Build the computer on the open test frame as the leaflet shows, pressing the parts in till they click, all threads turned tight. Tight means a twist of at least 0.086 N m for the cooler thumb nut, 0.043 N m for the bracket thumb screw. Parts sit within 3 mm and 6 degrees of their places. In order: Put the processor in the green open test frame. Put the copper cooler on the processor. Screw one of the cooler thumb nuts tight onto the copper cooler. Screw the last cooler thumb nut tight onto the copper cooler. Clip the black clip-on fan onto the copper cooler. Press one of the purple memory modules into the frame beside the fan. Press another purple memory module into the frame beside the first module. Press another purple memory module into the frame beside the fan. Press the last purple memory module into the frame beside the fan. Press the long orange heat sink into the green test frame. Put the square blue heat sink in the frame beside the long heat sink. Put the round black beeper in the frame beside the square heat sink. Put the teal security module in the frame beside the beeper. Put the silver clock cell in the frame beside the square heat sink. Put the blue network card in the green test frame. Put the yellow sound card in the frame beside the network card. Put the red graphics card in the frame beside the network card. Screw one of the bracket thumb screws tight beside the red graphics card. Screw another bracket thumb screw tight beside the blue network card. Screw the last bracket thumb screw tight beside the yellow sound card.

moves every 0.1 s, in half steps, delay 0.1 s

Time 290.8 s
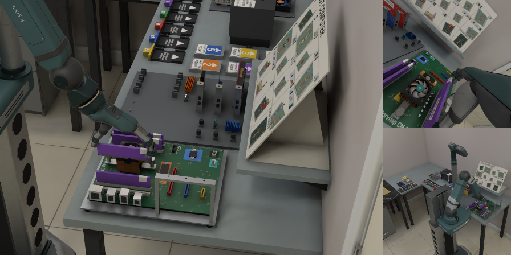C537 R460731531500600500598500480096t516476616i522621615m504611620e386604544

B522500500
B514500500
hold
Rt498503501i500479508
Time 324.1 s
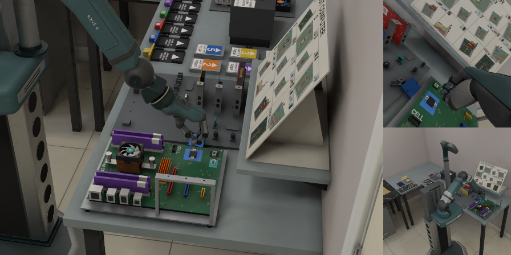C537 R503743558510599498598490485000t516547620i524554625m505550623e414624568

Rt499497501i500500501m500499500
Rt500489502i501512502m499493493
Rt500474503i499528502m498487477
Rt501462502i494541499m500490460
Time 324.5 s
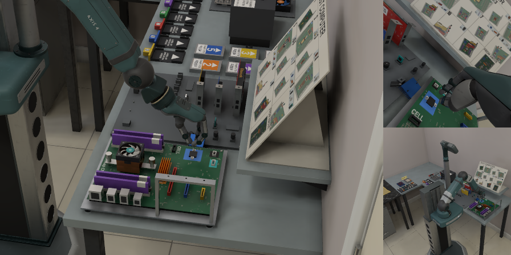C537 R503743558510599498598490485002t514537624i525558628m506549624e414624568

Rt501461498i492539496m500500460
Ri495523496m501505475
Rt500485497i495514496m501504490
hold
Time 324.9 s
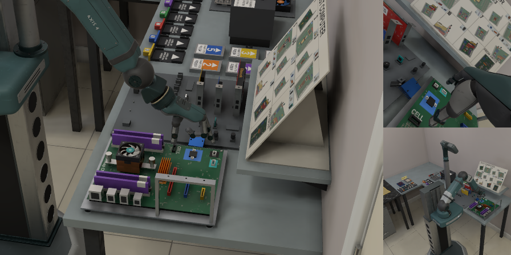C537 R503743558510599498598490485062t515493625i519599626m505542577e414624568

hold
R504504518504500501500t500510502i499493501
R508510539508502504500t500517502i499487501
R511516562513502507500
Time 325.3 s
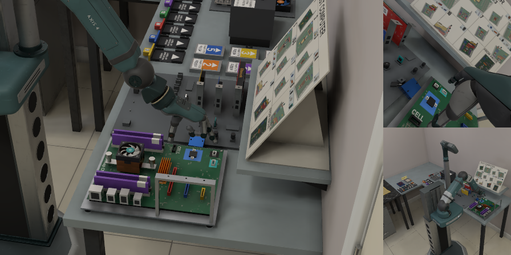C537 R503743560510600500598490484063t515493624i515598626m506543575e415625570

R515520573513502508500t500510500i500494499
R513518569513502508500t500509499i500492499
R510516560511502507500t500505500i500495500
R508510546508502504500i500496500m500500498
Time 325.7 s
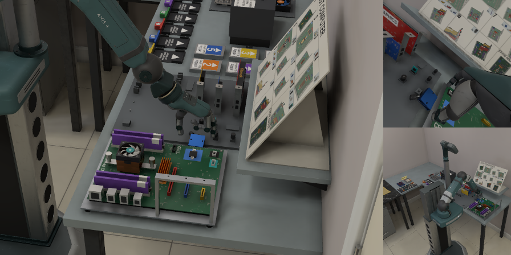C537 R506747573504600508598497482044t515507625i515588626m506543575e418628574

R505506530505502503500t500503500i500496500m500500499
R503504516i500496500
R500500506i500496500
hold
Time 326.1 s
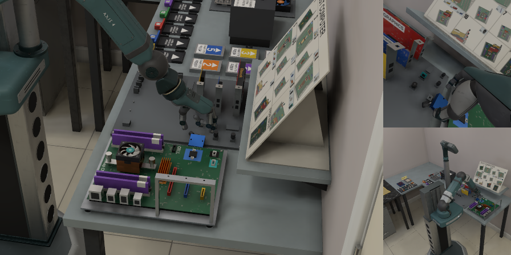C537 R507749579502599512598500481036t515511625i515582626m506543574e419630577

Rt501505500i501494500m500500498
R500504500t500501500i500498500m500500501
R500522500i500501500m500500501
R500538500
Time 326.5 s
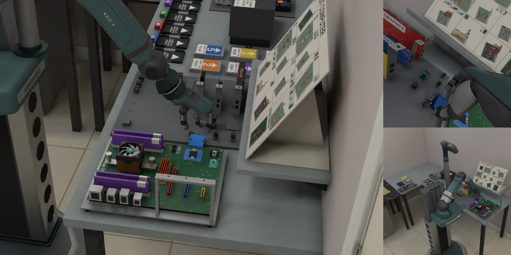C537 R507749580502599512598500481031t515514624i515578626m506543574e420631577

R500542500
R500532500
R500518500
hold
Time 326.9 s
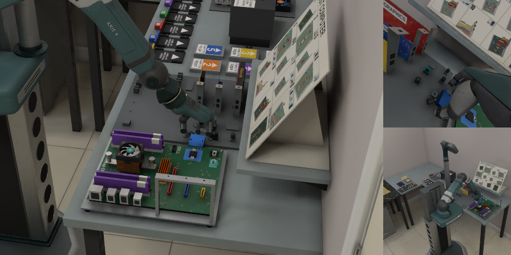C537 R507756580502599512598500481033t515513624i515580626m506543574e422635577

hold
hold
Rt500505500i500495500
hold
Rt500505500i500495500
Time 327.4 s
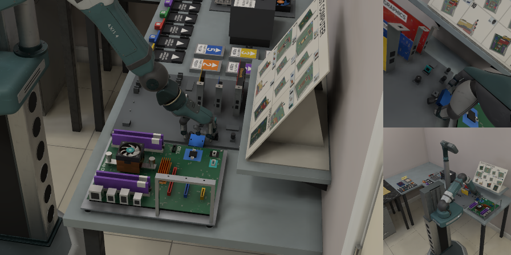C537 R507757580502599512598500481030t515516624i515577626m506543574e422636577

Rt500504500i500494500
Rt500504500i500494500
Rt500504500i500494500
Rt500502499i500497499
